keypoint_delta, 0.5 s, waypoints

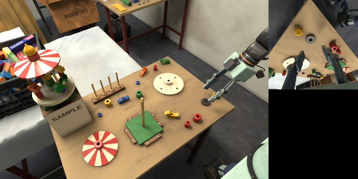R 295 574 476, -47 88 -1, 2 -1 -100, 62. Base. Camera 656, -5 75 66, 100 7 0

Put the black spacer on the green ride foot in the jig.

R500556502497498499502500499
